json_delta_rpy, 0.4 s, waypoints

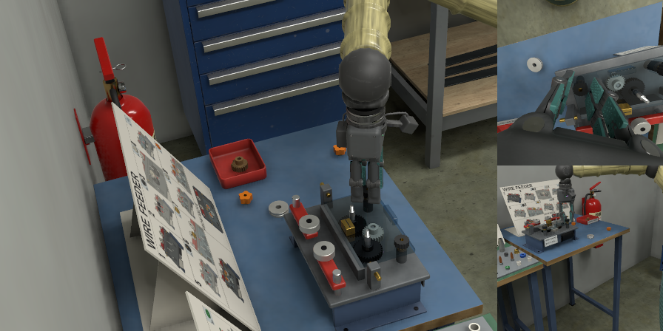R 736 -213 130, 0 0 -100, 72 69 0, 32. Camera 1400 611 1009, -37 -70 -61, -84 53 -11

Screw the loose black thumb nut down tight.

{"arm": {"position": {"x": 0.2, "y": 0.3, "z": -0.7}, "rotation": {"roll": 0.0, "pitch": 0.0, "yaw": 48.3}}}
